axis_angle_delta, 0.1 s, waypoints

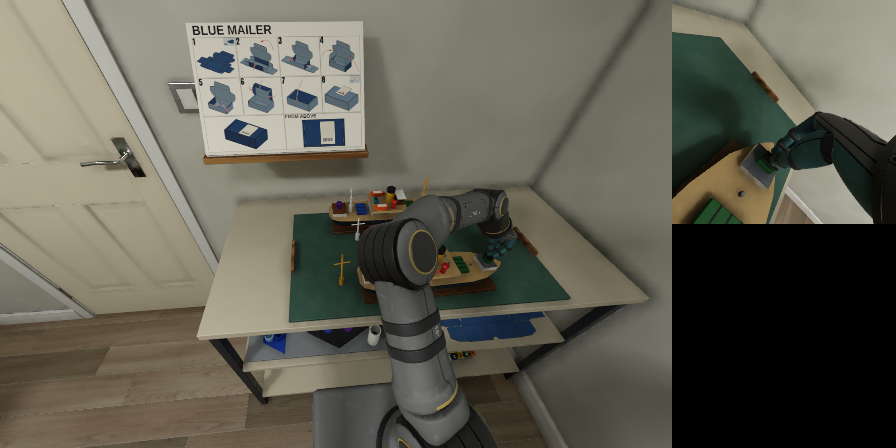R 433 -304 117, 0 0 -100, 6 -100 0, 0, tips 13 35 106, 18 45 106, 4 44 106. Base. Head -5 44. Camera 21 152 646, 72 -6 -69, -8 -100 0

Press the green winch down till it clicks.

position: -0.1 0.1 -1.5; rotation: 0.81 0.52 -0.27 0.2; gripper: 0.1; thumb: 0.1 0.9 -0.4; index: -0.1 -0.5 -0.2; middle: 0.0 -0.2 -0.2
base: 0.0 0.0 0.0
head: -1.0 0.0
